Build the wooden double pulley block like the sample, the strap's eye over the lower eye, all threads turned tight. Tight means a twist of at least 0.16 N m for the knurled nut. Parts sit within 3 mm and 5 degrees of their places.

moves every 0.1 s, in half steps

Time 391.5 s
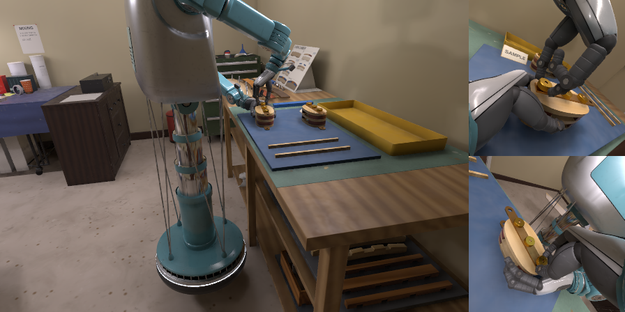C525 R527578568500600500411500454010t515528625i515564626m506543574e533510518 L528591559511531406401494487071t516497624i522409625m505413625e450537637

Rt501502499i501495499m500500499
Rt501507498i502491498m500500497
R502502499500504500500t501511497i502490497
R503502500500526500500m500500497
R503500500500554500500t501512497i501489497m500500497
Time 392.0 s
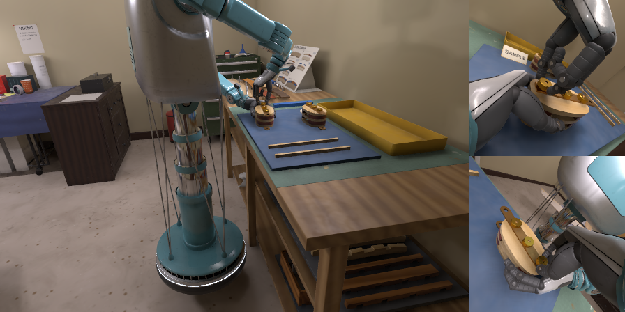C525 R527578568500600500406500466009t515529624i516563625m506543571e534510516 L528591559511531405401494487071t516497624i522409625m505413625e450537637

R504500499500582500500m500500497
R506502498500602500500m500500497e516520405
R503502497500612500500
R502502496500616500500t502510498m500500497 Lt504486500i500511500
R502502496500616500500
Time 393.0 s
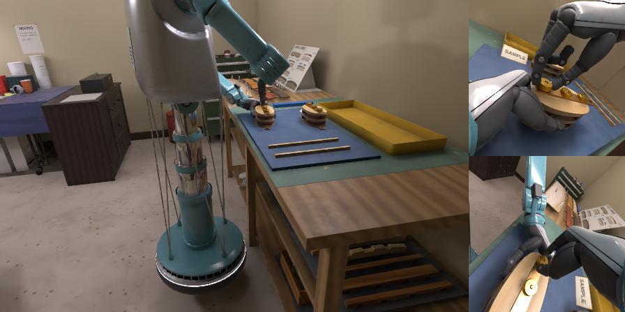C525 R527578568500600500496500600009t514530624i515564626m506544564e525527473 L527591559511531406401494487071t516497624i522409625m505413624e450537636

R499502498499612498500
R499502498499616498500
R499502498500616497500
R498502501499616498500 Li499510500
R498502501499616498500e420542595 Lt504487501i500509501
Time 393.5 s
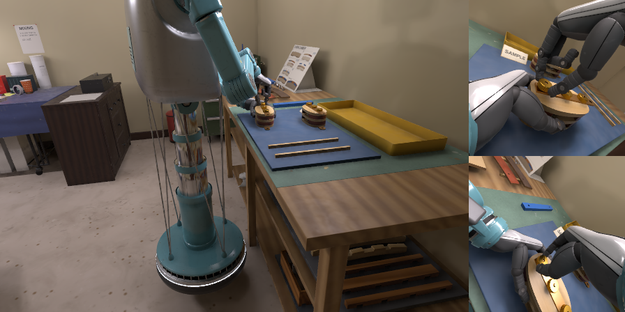C525 R527578568499600501589501545009t515530624i515564626m506545564e502544482 L527591559511531406401494487071t516497624i522410625m505413624e450537636

R500502500499616498500
R500500500499600498500 Lt504486500i500510500
R500500500497576500500e464500578 Lt504482500i499513500m498502501
R500500500497546500500 Lt504474498i499519499m498505500
hold
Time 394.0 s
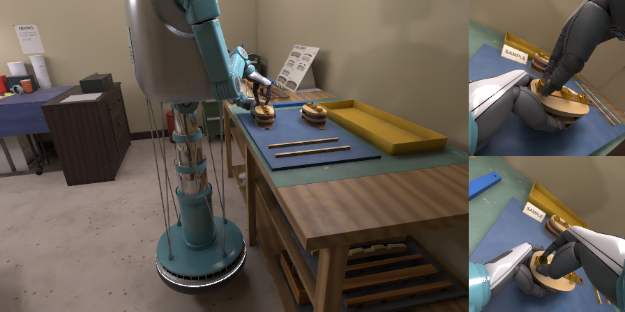C525 R527578568500600500598500478009t515529624i515563626m506545564e490547503 L527591559511531405401494487070t516497625i522410625m505413625e450537637

Lt504476499i499518500
Lt504478499i499516500
Rt502509497i501490497m500500499 Lt504479499i499515500m498504500
Rt501504499i500496499
Rt500499500i500501500m500500501
Rt500499500m500500501
Rt500498500i500501500
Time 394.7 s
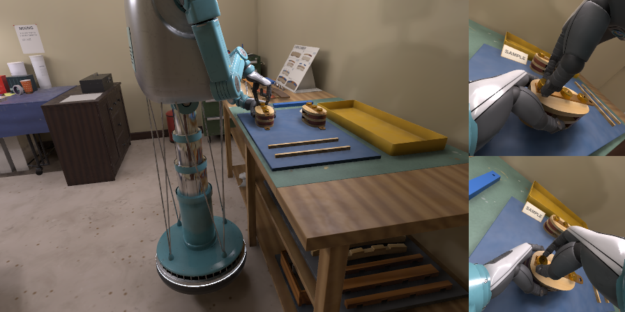C525 R527578568500600500598500478012t515527624i515565626m506545564e489547503 L527591559511531406401494487071t516497625i522410625m505413625e450537637

Rt500498500i500502500
Rt500496500i500505500
Rt500497500m500498503
Ri500502500m500499506
Rm500499507
Rm500500506
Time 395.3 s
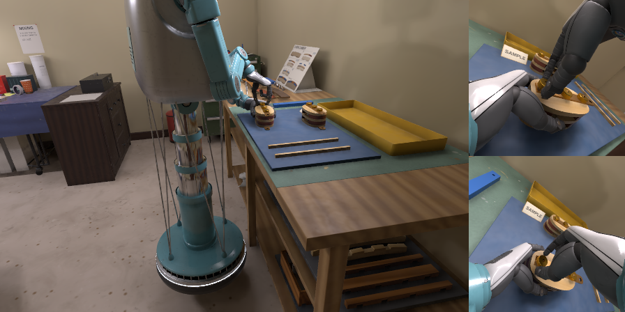C525 R527578568500600500598500478017t515524624i515570626m506543569e489547503 L527591559511531406401494487071t516497625i522410625m505413625e450537637

R500498500500480500500m500500505
R498494501500454500500t501500500m500500502
R499492498500424500500m500501502
R499494498500400500500e563486404 Lt503480499
R500496497500388500500
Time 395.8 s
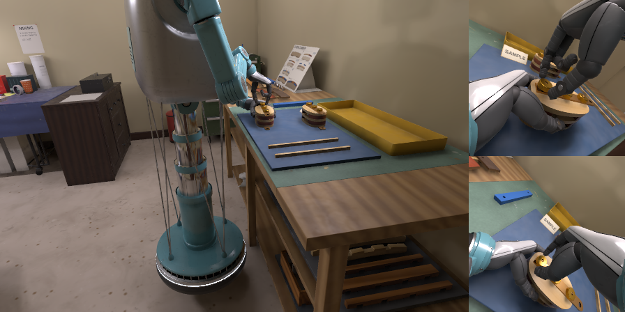C525 R527577568500600500596500529017t515524624i515570626m507543574e497546490 L527591559511531406401494487071t516497625i522410625m505413625e450537637

R500498497501386502500
R502498499501384502500 Lm498503500
R502498499501384502500
R504500499500388503500 Lt503481500
R504500499500390503500
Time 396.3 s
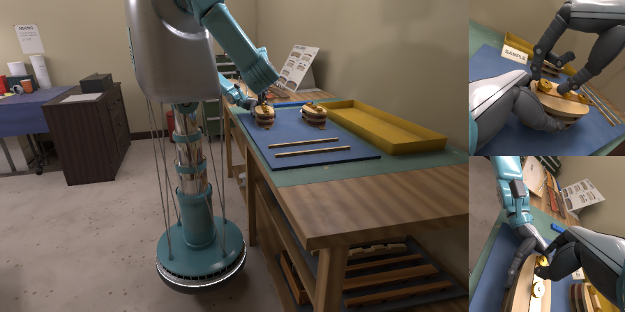C525 R527577568501600499522501598017t515524624i515569626m507544574e519532472 L527591559511531406401494487071t516497625i522410625m505413625e450537637

R506498500501390502500
R508498501501392502500 Lt504480499
R507498502500390503500
R503498503500388503500 Lt504478499
R501498504501386502500 Lt504479499
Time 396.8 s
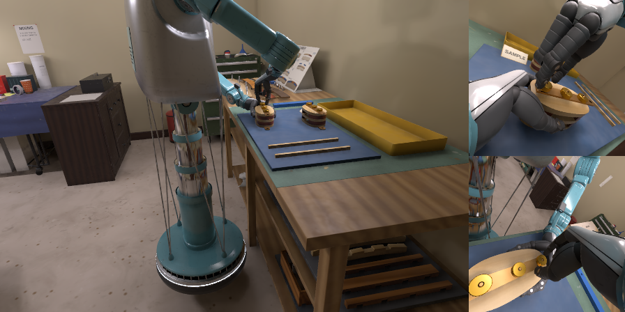C525 R528577567501600499429501571018t515524624i515570626m507544574e534518484 L527591559511531406401494487071t516497625i522410625m505413625e450537637

R501500504501384502500 Lt503480500
R500502503500384500500 Lt503481500i499514500
R500504503500386500500 Lt503482500
R498506501499398498500 Lt504480499
R497508500499418498500 Lt504479499i499515500
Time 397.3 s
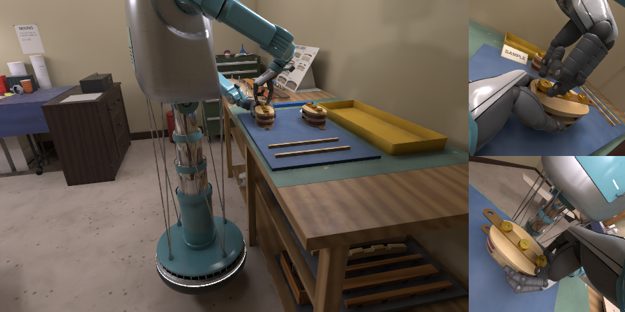C525 R528577568499600501401500485017t515524624i515570626m507544574e534513512 L527591559511531405401494487071t516497625i522410625m505413625e450537637

R497506500499448498500
hold
Lt504480499
R502502499500500500500
hold
Rt500501500i500498500 Lt503481500i500514500
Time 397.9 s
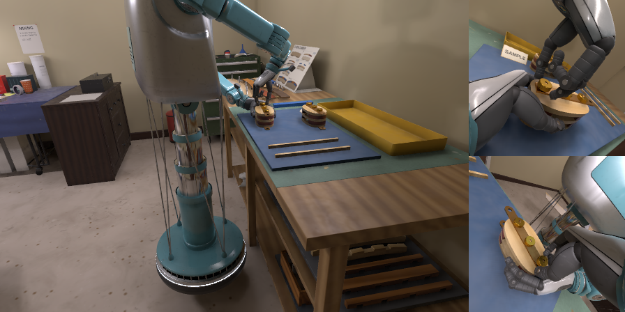C525 R527578568500600500411500455017t515524624i515570626m507544574e532512518 L527591559511531406401494487071t516497624i522410625m504413625e450537637

R501500502t500506500i500493500 Lt503482500
Rt500510500 Lt503483500
Rt499505500i500493500 Lt504481500
R500500500t500500499i500496499
Rt500503499i501492498m500500499
Rt501508498i502489497m500500497 Lt504480499i499515500
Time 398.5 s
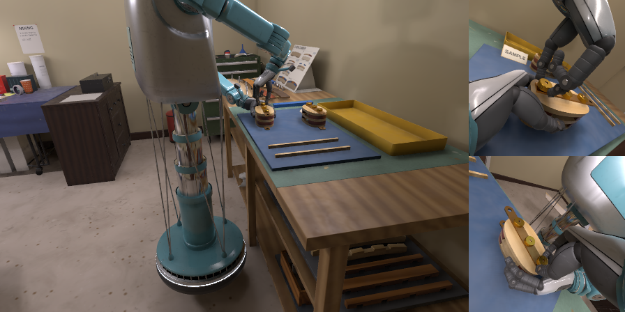C525 R527578568500600500411500455011t515528624i515564626m507544574e532512518 L527591559511531405401494487071t516497625i522410625m504413625e450537637

Rt501512497i502488496 Lt503479499
Rm500500497
R501500502500516500500m500500497 Lt503480499
R503500500500540500500m500500497
R503500500500570500500m500500497e516512442
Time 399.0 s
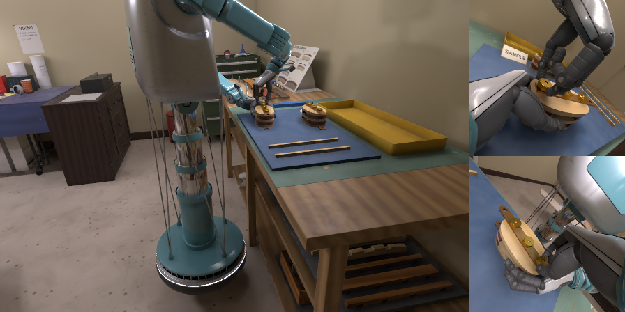C525 R527578568500600500406500467009t515529624i515563626m507544569e533513515 L527591559510531405401494487071t516497625i522409625m504413625e450537637

R504500499500596500500
R503500497500610500500m500500497 Lt503482500i499513500
R502500496500614500500 Lt503483500
R502500496500616500500t502510498m500500497 Lm498503500
R502500496500616500500e486516394
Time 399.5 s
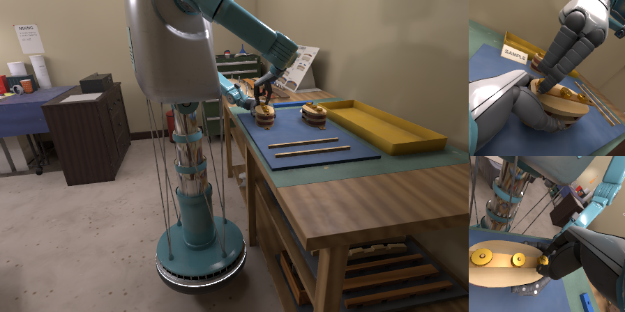C525 R527578568500600499419501559009t514530624i515564626m507544565e534519489 L528591559510531405401494487071t516497625i522409625m504413625e451537637

R500500497502614499500m500501497 Li500514500
R499502496503610500500e452540425
R499502496503610500500
R497502497500610500500
R499500498500610500500e417568495
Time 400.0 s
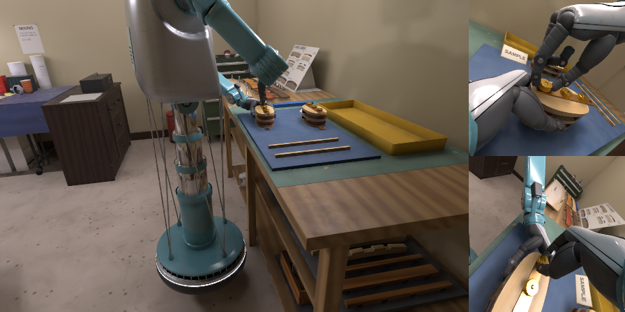C525 R527578568499600500508500600009t514531624i515565626m507545563e522529472 L527591559510531405401494487071t516497625i522410625m504413625e450537637

R499500498499614498500t503508498 Lt503481500i499514500
R499500498499616498500
R499500498500616497500
R500500500499616498500e422544585 Lt503479499i499515500
R500500500499618498500e437528601 Lm499503500
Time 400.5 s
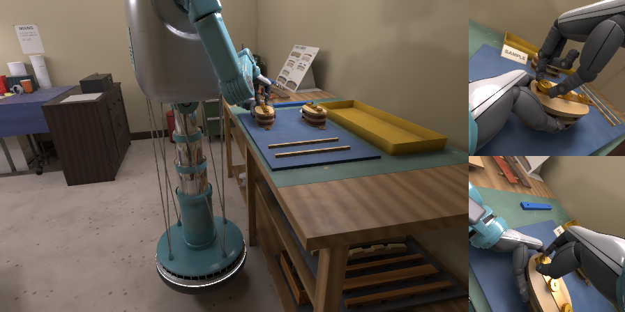C525 R527578568499600501590501544009t516530624i515565626m507545563e498546485 L527591559511531406401494487071t516497625i522410625m504413625e450538636

R500500500499608498500
R500500500499586498500
R500500500497558500500
R500500500497528500500
hold
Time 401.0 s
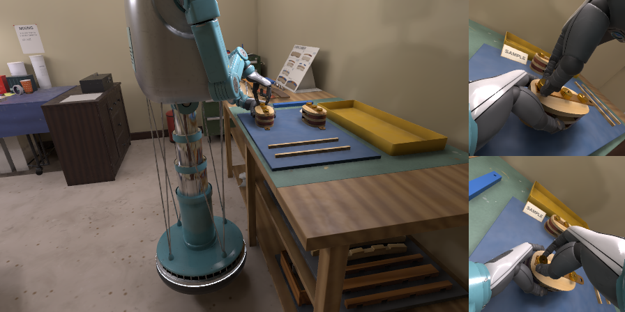C525 R527578568500600500598500479010t516529624i515564625m507545562e488547503 L527591559511531405401494487071t516497625i522410625m505413625e450538637

hold
Rt501508498i501491498 Lt503481500m498503500
Rt500503499i500496499
Rt500499500i500501500
Rt500499500i500501500 Lt503479499
Rt500498500i500502500
Rt500498500i500502500 Lt504478499i499516500m498504500
Rt500496500i500504500
Rm500499502
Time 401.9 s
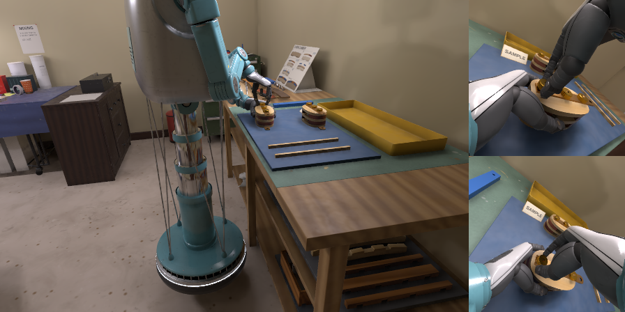C525 R527578568500600500598500479015t515526624i515568626m507545562e488547503 L527591559511531405401494487071t516497625i522410625m505413625e450538637

Rt500498500i500502500m500499506 Lt503479499
hold
R500498500500498500500m499500506
R500496500500478500500m499500506
R498494501500452500500e529500451
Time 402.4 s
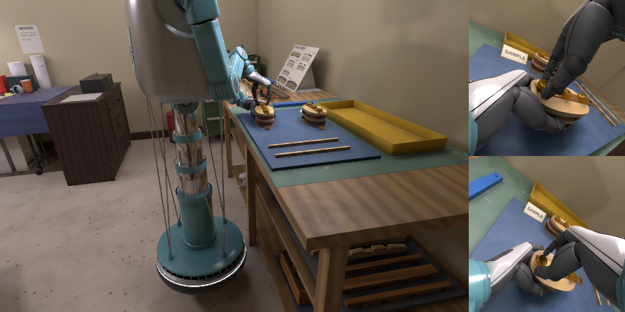C525 R527578568500600500599500485017t515524624i515570626m506544571e489547502 L527591559511531405401494487071t516497625i522410625m505413625e450538637

R499494498500420500500m500500503
R499492498500398500500m500500502
R499494498500388500500e575472399
R502498499501386502500
R502500499501384502500
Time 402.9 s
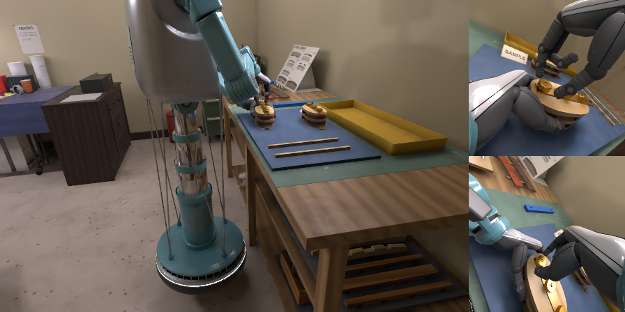C525 R527577568501600499574500567017t515524624i515570626m506543574e506542479 L527591559511531405401494487071t516497625i522410625m504413625e450537637

R502500499501384502500
R503500497500386503500
R504500499500386503500
R506498500503388503500
R507498502503390503500
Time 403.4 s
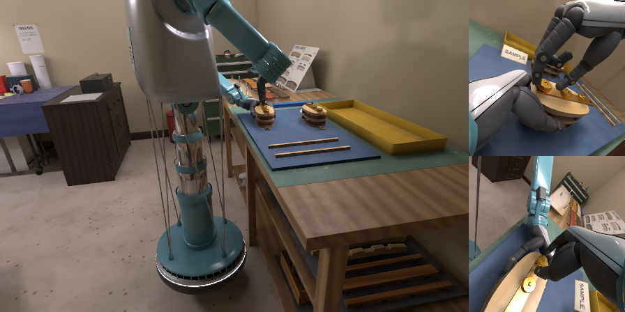C525 R527577567501600499478501598017t515524624i515570626m506543574e528524473 L527591559511531405401494487071t516497625i522410625m504413625e450537637

R505498503501390502500
R504498505500388503500
R501498504498384501500
R501498504500384500500
R500502503500384500500
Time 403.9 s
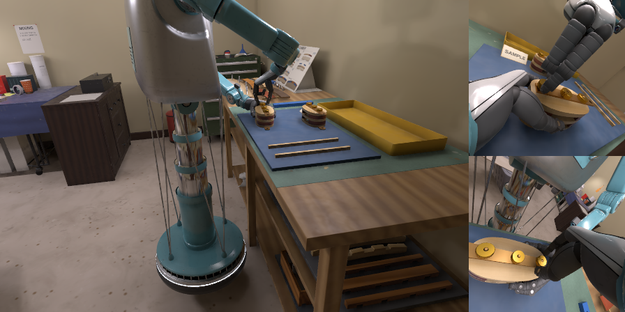C525 R528577568500600500405500531017t515524624i515570626m506543574e535516497 L527591559511531405401494487071t516497625i522410625m504413625e450538637

R497506503500386500500
R497508503500402500500
R497508500500424500500
R499506498499456498500
R500504500499482498500
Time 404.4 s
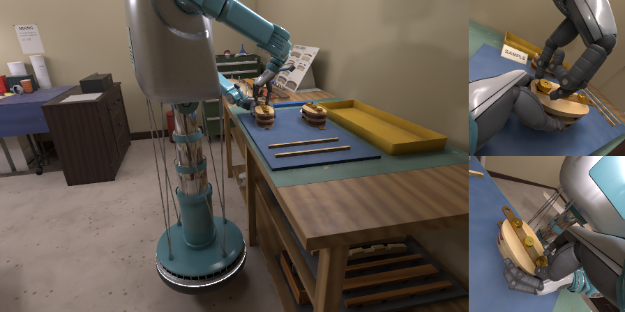C525 R527578568500600500410500456017t515524624i515570626m506543574e532512517 L527591559511531405401494487071t516497625i522410625m504413625e450538637

hold
R500500500
hold
Rt500502500i500497500
Rt500505500i500493500
Rt500505500
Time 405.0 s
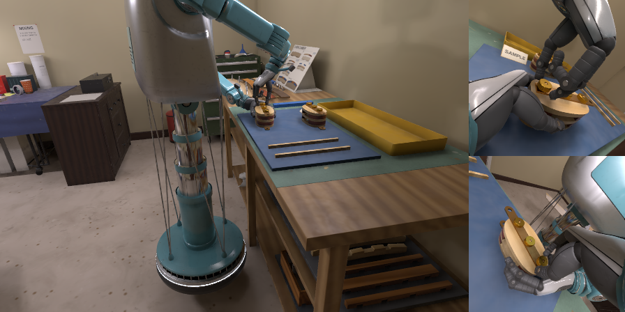C525 R527578568500600500411500454016t515525624i515569626m506543574e532512518 L527591559511531405401494487071t516497625i522410625m504413625e450537637

Rt500505500i500493500
Rt500502499i500496499
Rt500506498i501493497m500500498
Rt501510497i502489496m500500497
Rt501511497m500500497
R501500502500502500500m500500497
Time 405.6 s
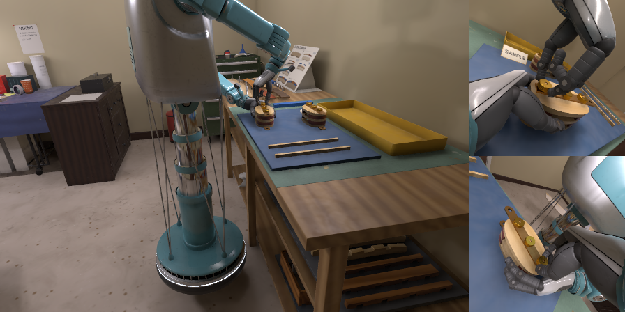C525 R527578568500600500411500454010t516528624i516563625m506544572e532512518 L527591559511531405401494487071t516497625i522410625m504413625e450537637

R501498502500522500500m500500497
R503498500500546500500t500508498i501491498m500500497
R504500499500576500500m500500497e515514435
R504500499500600500500m500500497
R503500497500612500500t502509498i501490497m500500497
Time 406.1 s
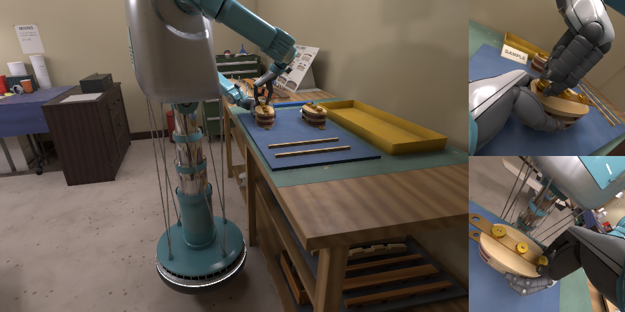C525 R527578568500600500400500505010t514529624i516564626m506544567e534515505 L527591559510531405401494487071t516497625i522410625m504413625e450537637

R503500497502614499500i501489497m500500497
R502500496502616499500t503509498m500500497e490520387
R502500496500616500500m500501498
R502502496501614502500 Lt503481500i500515500m498503500
R499502496503610500500e447546429
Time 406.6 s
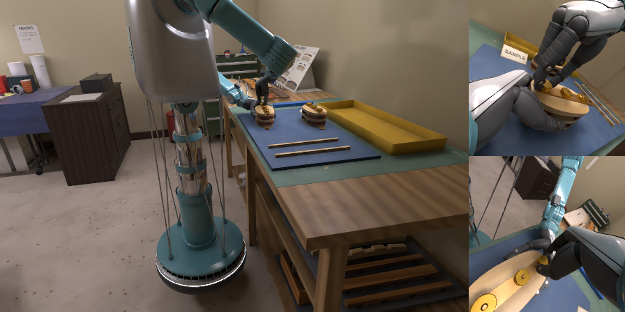C525 R527578568500600499454501589009t514530624i515564626m506545563e531521478 L528591559510531405401494487071t516496625i522409625m504413625e451537637

R499502496502608499500 Lt503480500
R499502496500610500500 Lt503478499i499516500m498504500
R499500498500612500500e413570500 Lt503476498i499517499
R499500498499614498500 Lt504475498i499518499m498505499
R499500498499616498500
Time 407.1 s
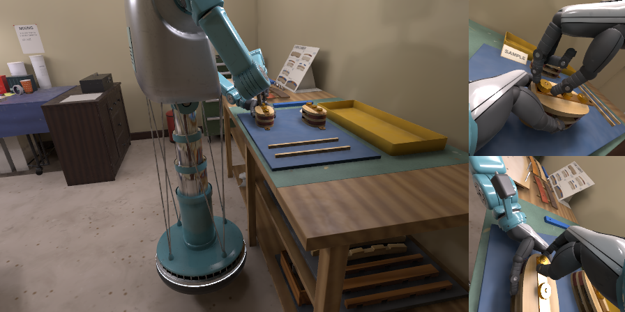C525 R527578568499600500550500586009t515530624i515565626m506545563e511538474 L527591559511531405401494487070t516497625i522410625m504413625e450538637

R499500498499618498500 Lt504476499i499517500
R499502498499618498500e424540589 Lt503478499i499515500m498504500
R500500500497616497500 Lt503479499i499514500m498503500
R500500500496602498500 Lt503480499
R500500500497582500500e460500582
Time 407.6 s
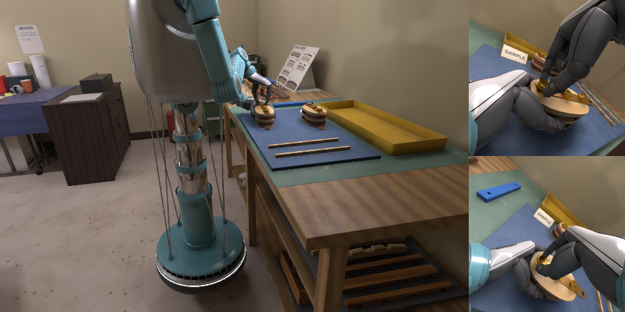C525 R527578568499600501600501495010t516529624i515564626m506545563e490548497 L527591559511531405401494487071t516497625i522410625m504413625e450538637

R502500499499552498500
R500500500499524498500
Rt501505499i501492498 Lt503481500i500514500
Rt501503500i501495499m500500501
Rm500500502 Lt504482500
Rt500502499i500497499m500500501 Lt504481500
Rt500501500i499500500m500500499 Lt504479499
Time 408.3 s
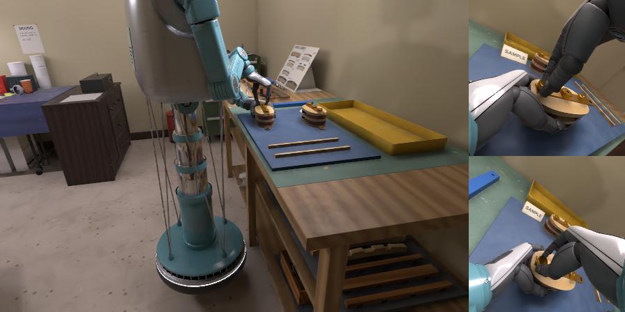C525 R527578568500600500598500478011t516528624i515564626m506545564e488547503 L527591559511531405401494487071t516497625i522410625m504413625e450537636

R500500500t500499500i500501500
Rt500499500i500501500
Rt500498500i500502500
Rt500497500i500503500 Lt503481500
hold
Ri500503500m500499503
Rm500500506
